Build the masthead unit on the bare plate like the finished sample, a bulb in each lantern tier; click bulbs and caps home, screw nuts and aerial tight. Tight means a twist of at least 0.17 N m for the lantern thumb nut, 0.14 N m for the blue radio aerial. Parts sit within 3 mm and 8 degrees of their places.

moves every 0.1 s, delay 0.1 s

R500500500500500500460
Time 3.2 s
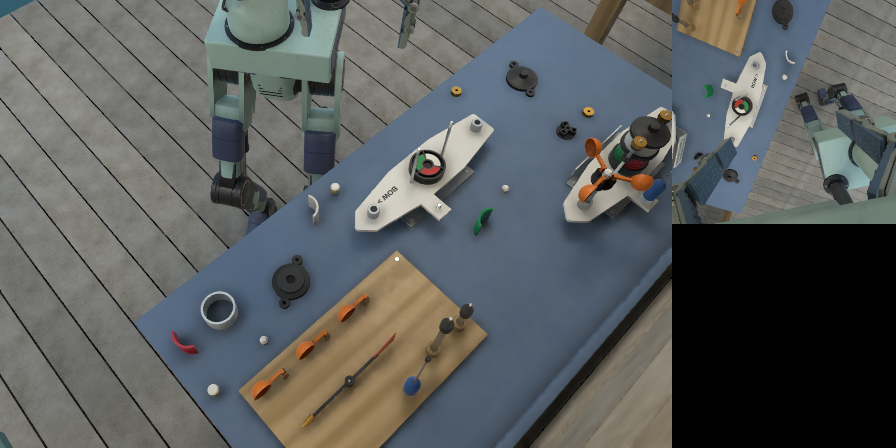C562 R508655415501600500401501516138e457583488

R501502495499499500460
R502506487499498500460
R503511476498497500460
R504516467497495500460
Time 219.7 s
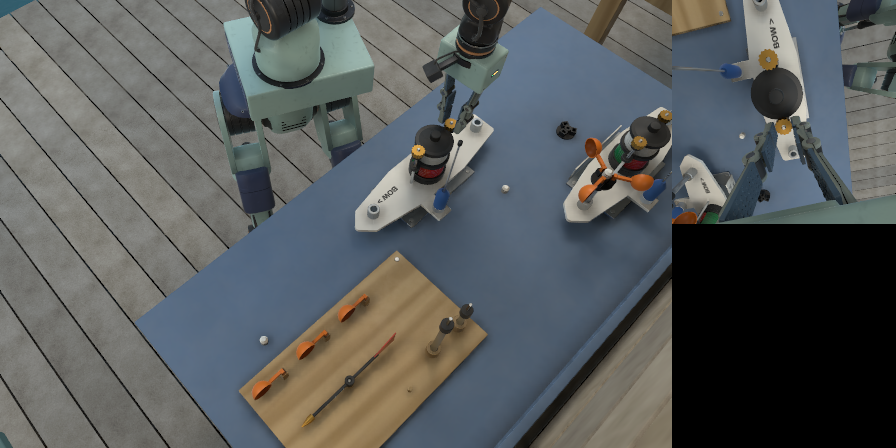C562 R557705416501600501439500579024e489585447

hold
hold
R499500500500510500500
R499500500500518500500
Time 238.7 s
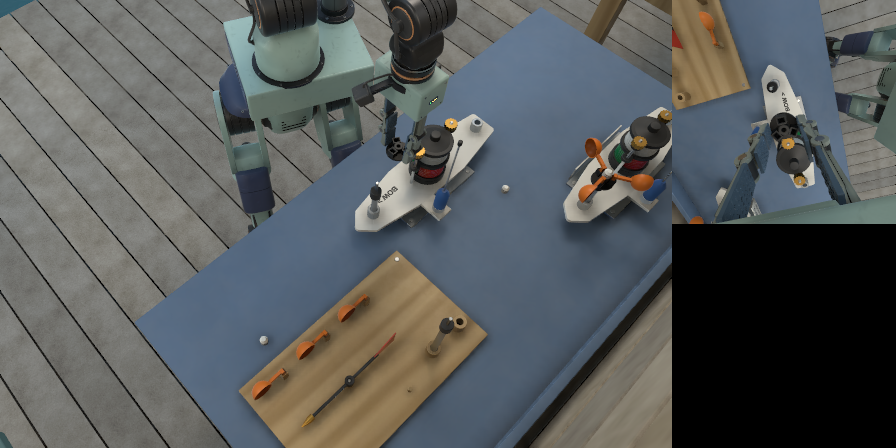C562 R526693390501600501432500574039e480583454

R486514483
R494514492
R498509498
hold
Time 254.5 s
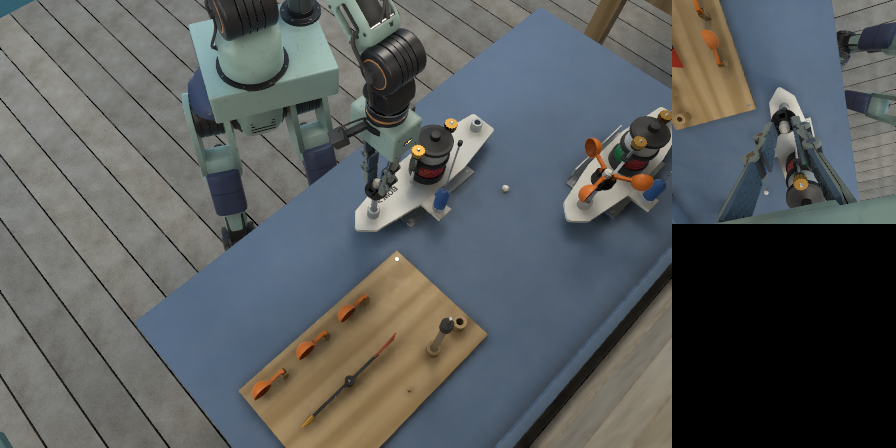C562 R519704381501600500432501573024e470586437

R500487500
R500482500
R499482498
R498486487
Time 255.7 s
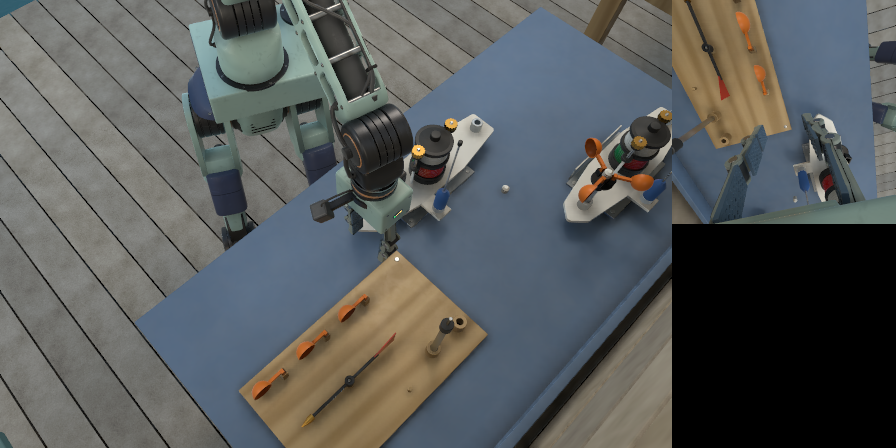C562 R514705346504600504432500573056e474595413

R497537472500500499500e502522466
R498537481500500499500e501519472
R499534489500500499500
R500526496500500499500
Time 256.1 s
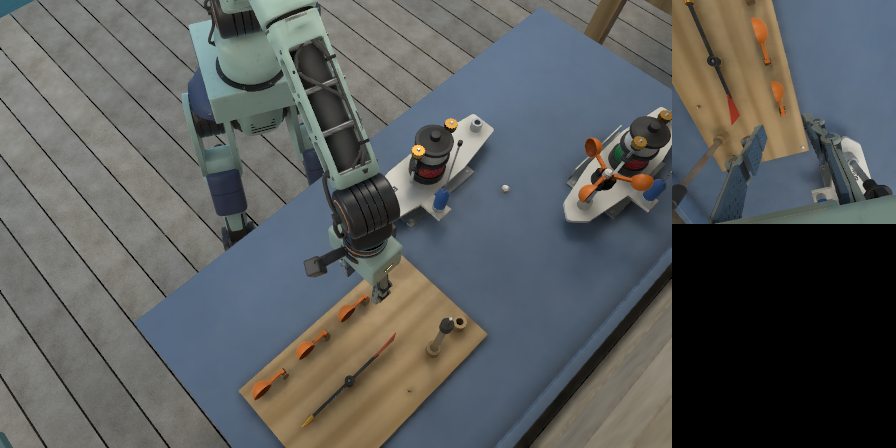C562 R512721337505600506432499573056e475604400

R500518499
R500509500
hold
hold
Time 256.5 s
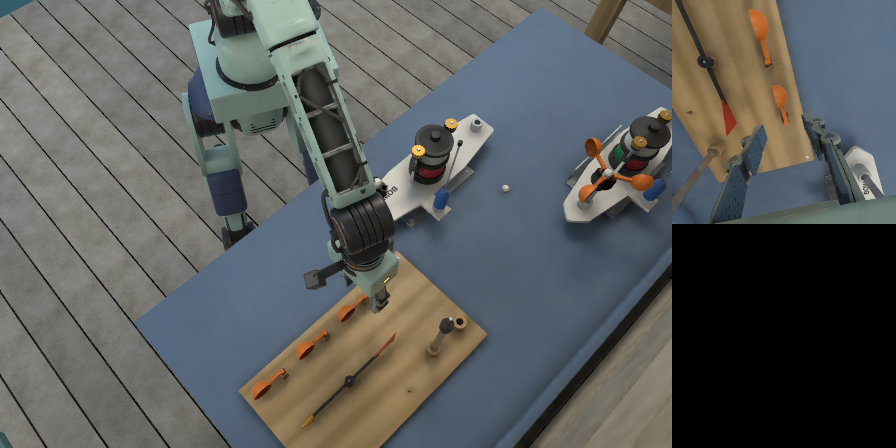C562 R512726337506600505432500573057e476606398

hold
R499505500500500500464
R498511500
R499517499
R500519500
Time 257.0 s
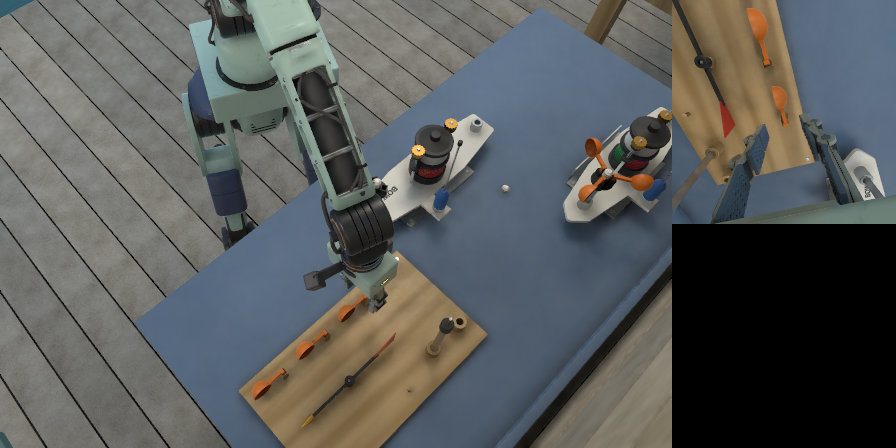C562 R512730337506600505432500573038e476608397

R500514500
R500508500
R500504499
hold
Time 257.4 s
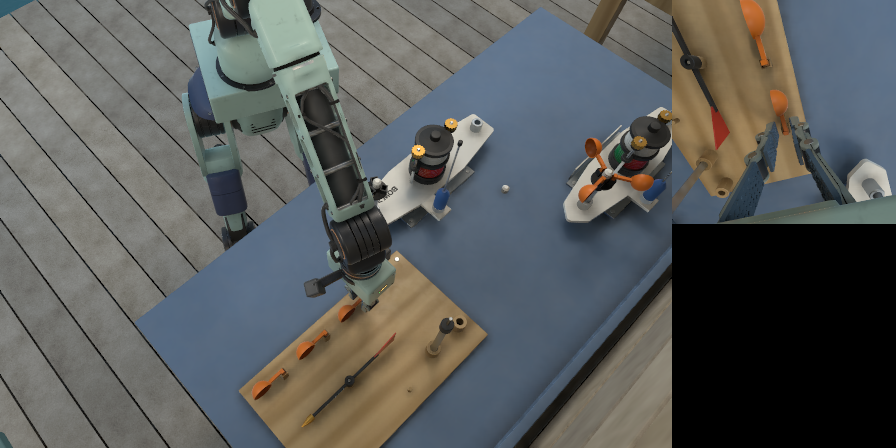C562 R512735337506600505432500573020e477609395

hold
R500500500500500500479
hold
hold
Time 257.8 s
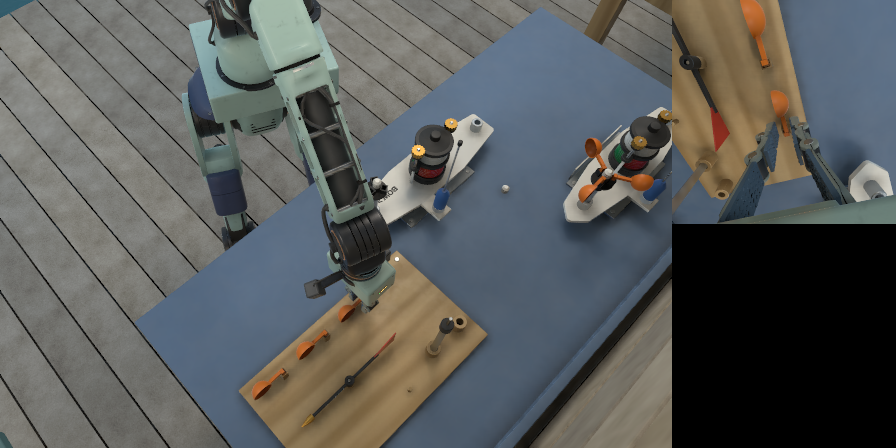C562 R512735337506600505432500573013e477610395

hold
hold
hold
hold
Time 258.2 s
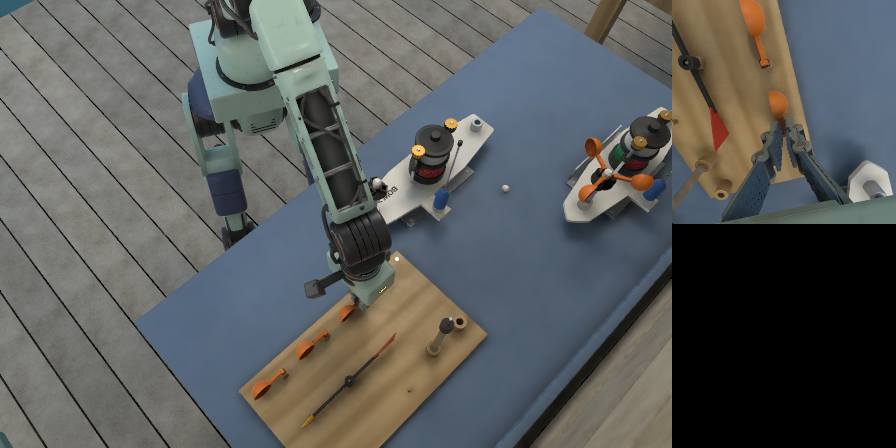C562 R512735337506600506432500573007e477610395

hold
R500496500
R500492500
R500489500
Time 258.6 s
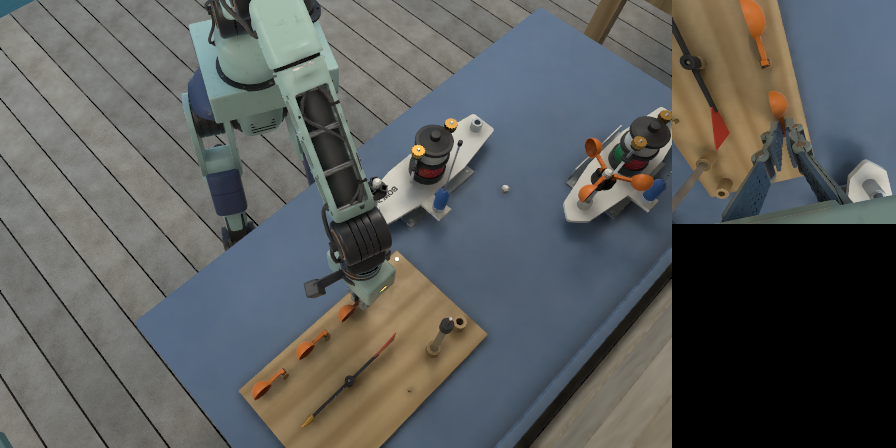C562 R512734337506600505432500573007e477609395

R500486500
R500476502
R500465505499500501500
R500457512
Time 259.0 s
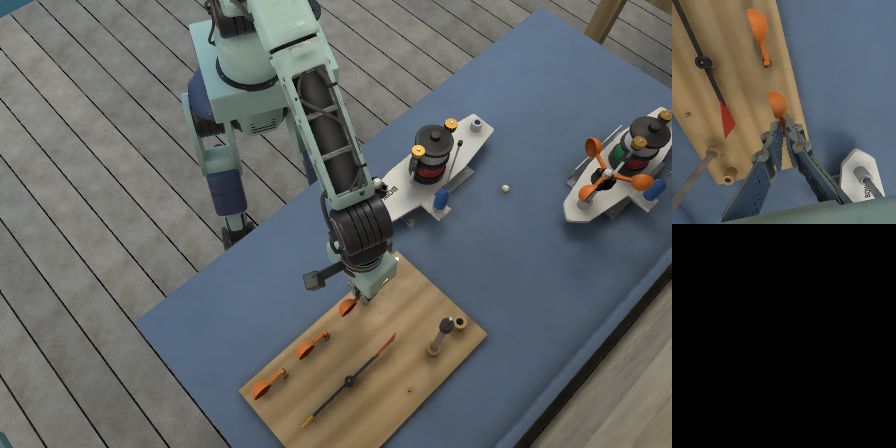C562 R512725337506600505432500573007e476606398

R500456520499500502500
R500458529
R501463536499500502500
R502470542
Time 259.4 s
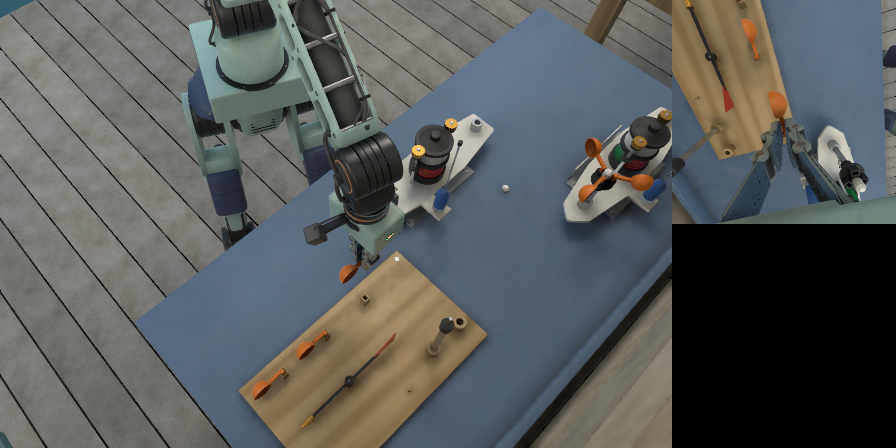C562 R512707347504600502432501573007e473596412

R502476545500500502500
R502481545500501502500
R502486543
R501494537500500501500
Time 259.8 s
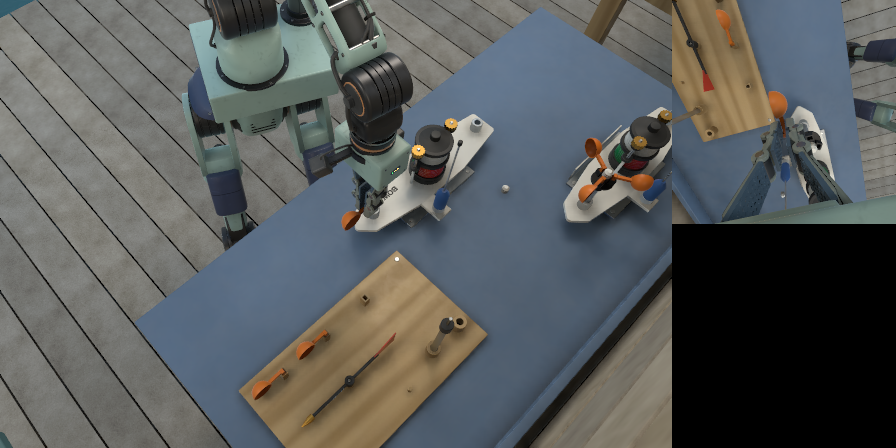C562 R514696369501600501433501574007e468586435

R501502529
R501505516
R501505506
hold
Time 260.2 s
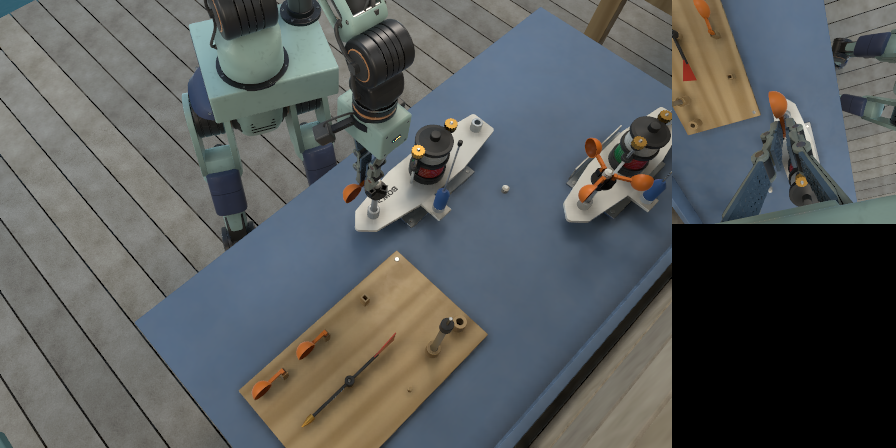C562 R514697377501600501433500574007e467585440

hold
R500500499
hold
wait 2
R501506500
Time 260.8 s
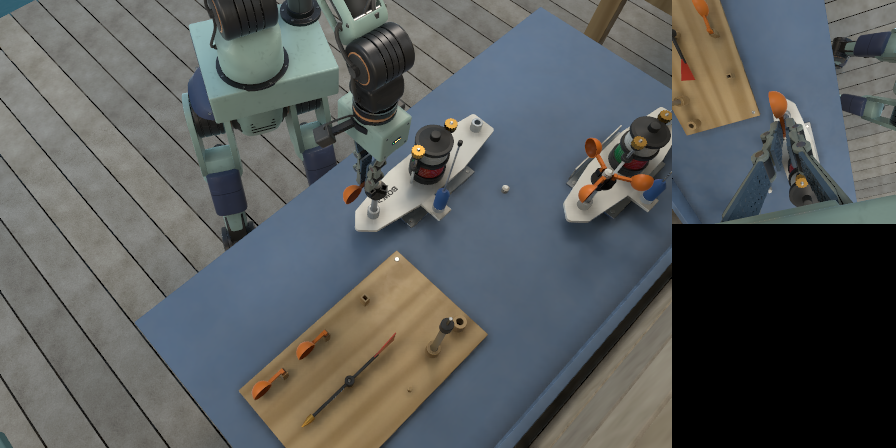C562 R514697377501600501432500574007e467585439

R502511500
R502511500
R501507500
R500506500
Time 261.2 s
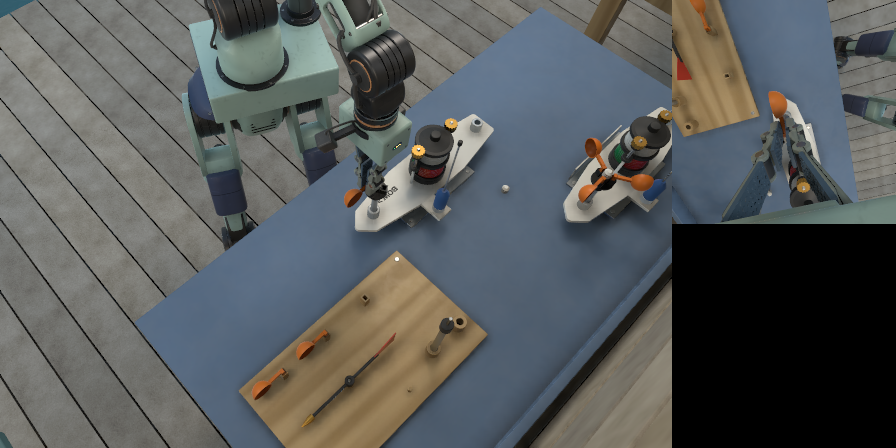C562 R515701377501600501432500574007e468585437

R500505500
R500505500
R500506500
R500506500
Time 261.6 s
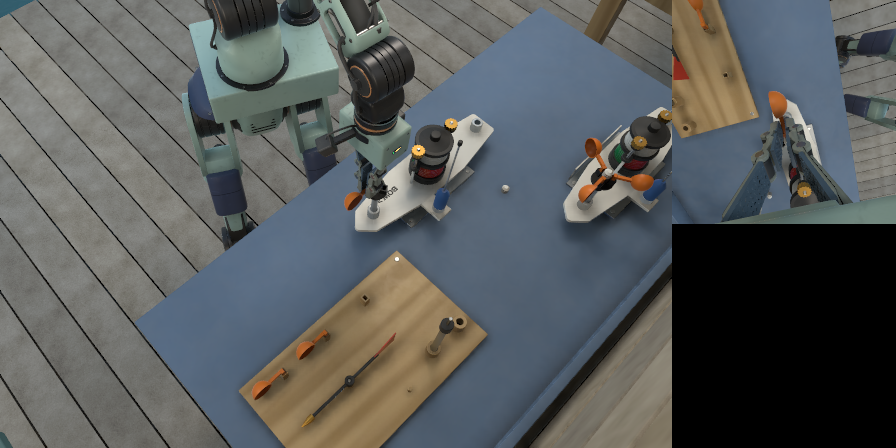C562 R515703377501600501432500574007e469586436

R500504500
R500502500
hold
hold
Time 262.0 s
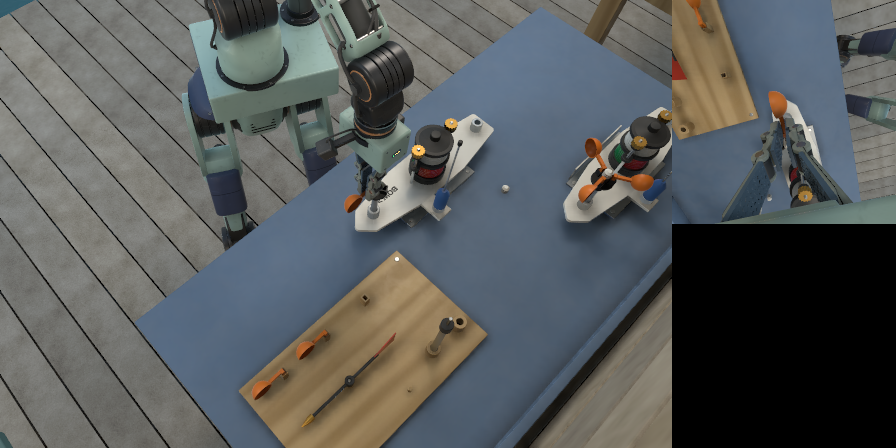C562 R515705377501600501433500574007e469586435

R500500500500499500510
R500500500500499500509
hold
hold
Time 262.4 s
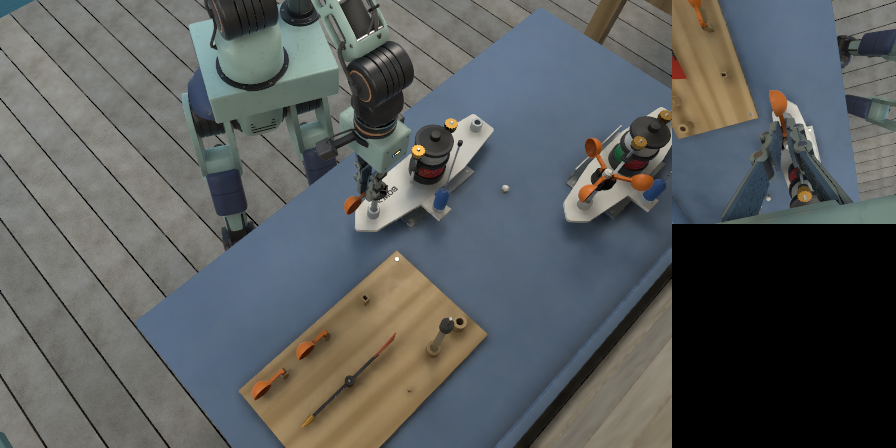C562 R515705377501600501432500573014e469586435

hold
hold
R500494500
R500489500
R500485501
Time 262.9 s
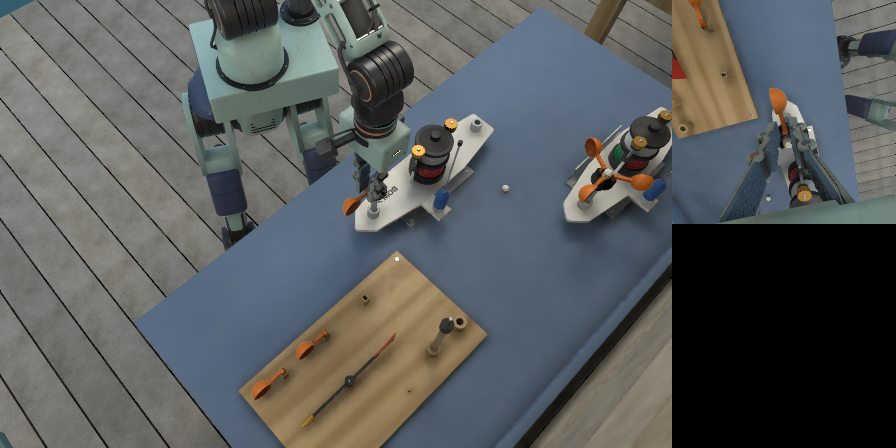C562 R515704377501600501432500573016e469586436

R499482499
R497477493
R494476484
R490482471501501500500
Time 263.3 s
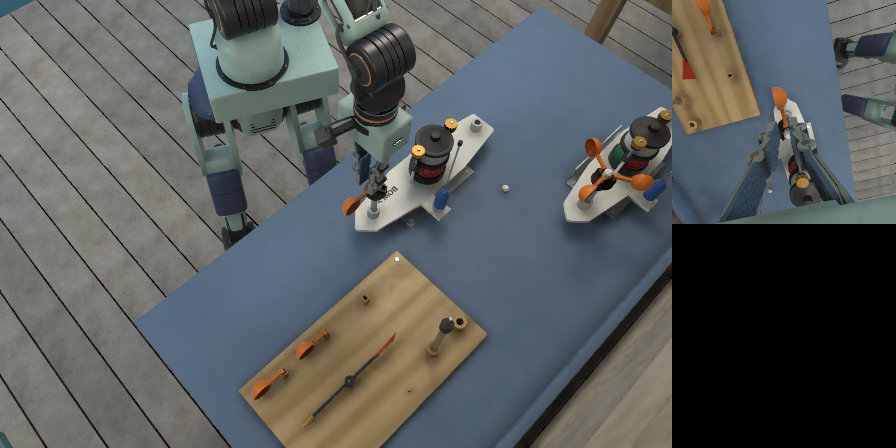C562 R514696376501600501432500573016e467585439

R486492460501500499500
R485501455501500499500
R484506454501500499540
R485510455
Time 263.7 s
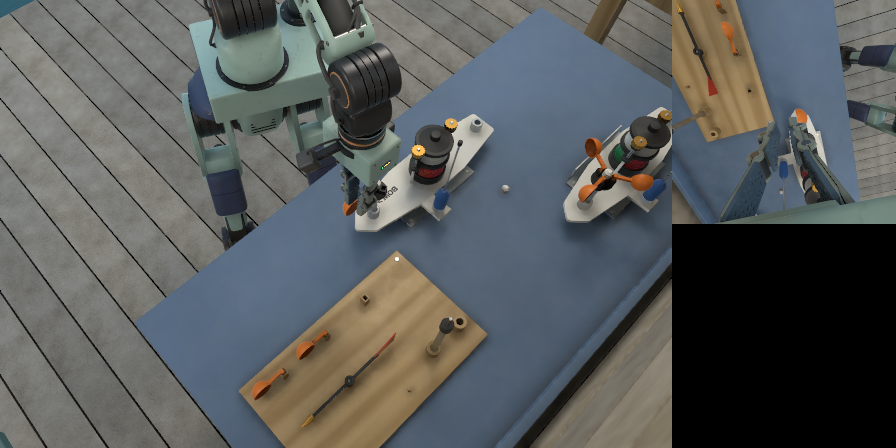C562 R508692357502600502432500573016e469588427

R485513457500500499500
R485516458500500499500e499517465
R486519458500500499500e497519464
R487523461500500499500
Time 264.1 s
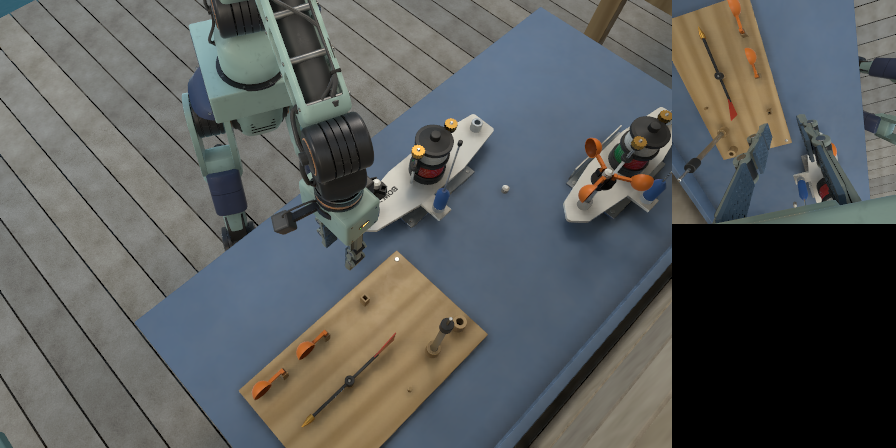C562 R501697341503600504432500573048e469594415

R488528464500500499500
R490534470
R491538475500500499500
R495537483
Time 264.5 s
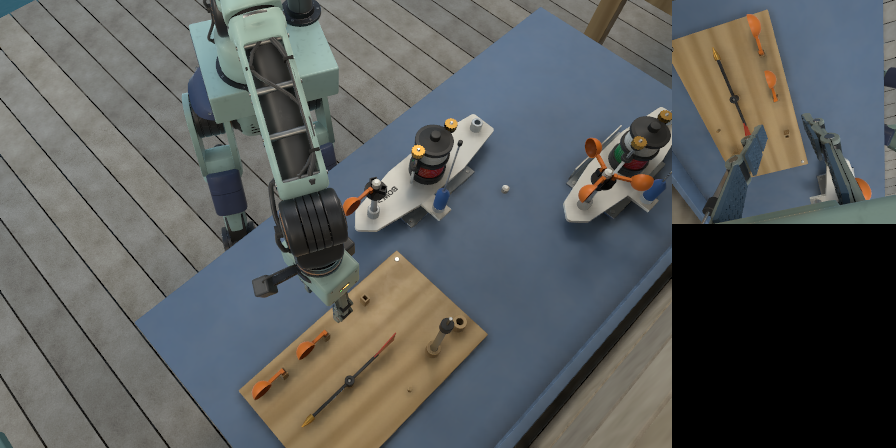C562 R495712324505600505432499573056e469607396

R497533490499500499500
R499526496
R500518499
R501509500
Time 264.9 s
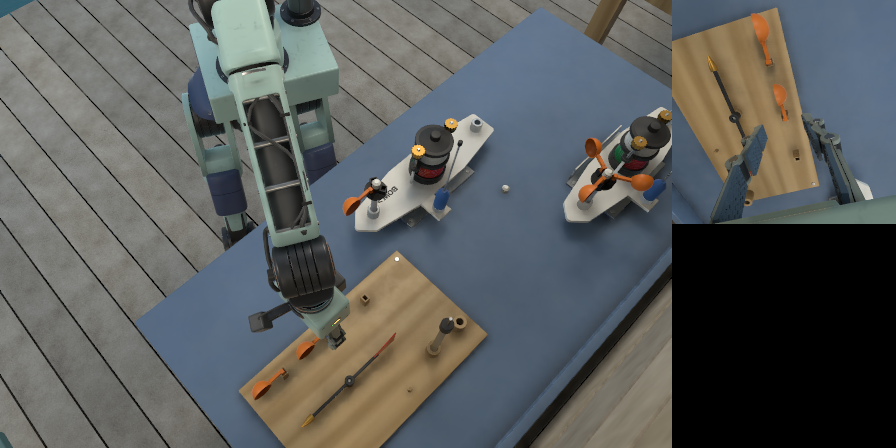C562 R494725320506600505432500573056e469612391

hold
hold
R499506500500500500464
R498512500
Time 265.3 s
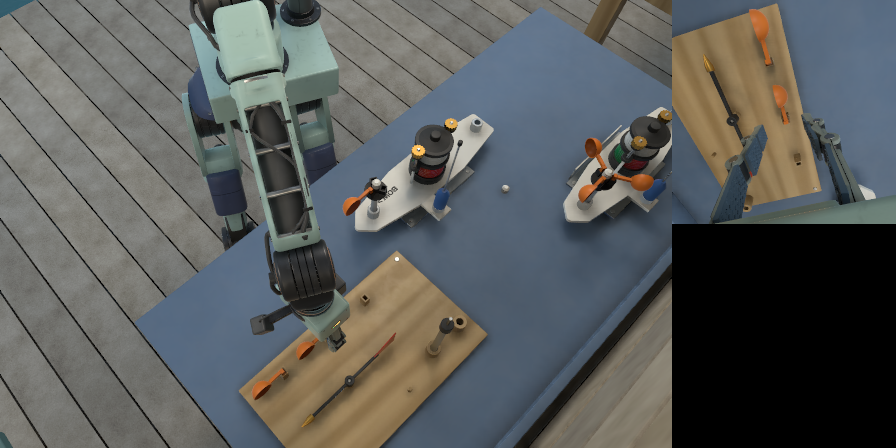C562 R494726320506600505432500573056e469612391

R498517500
R499518500
R500514500
R501508500
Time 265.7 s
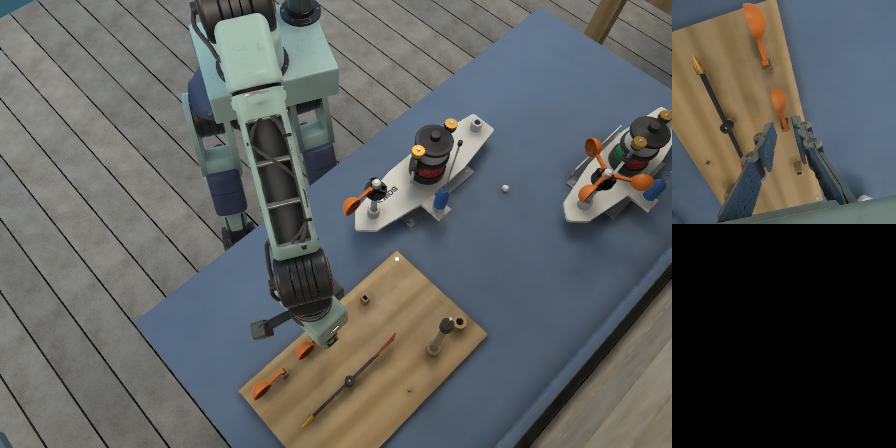C562 R493734320506600505432500573020e470615388

R501503500
R500502500
hold
hold
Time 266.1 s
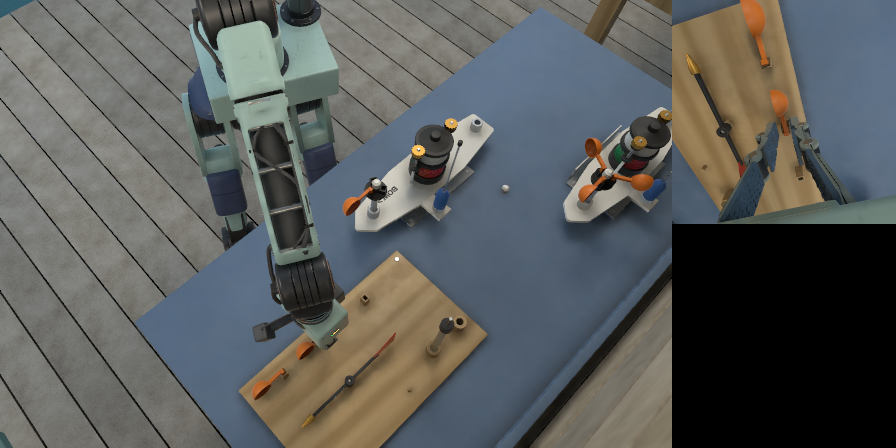C562 R493736320506600505432500573020e470616387

R500500500500500500480
hold
hold
hold
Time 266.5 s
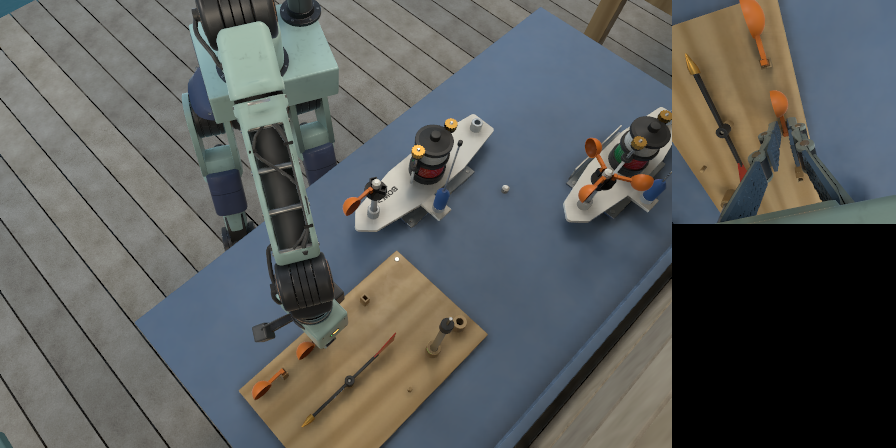C562 R493736320506600505432500573008e470616387

hold
hold
hold
hold
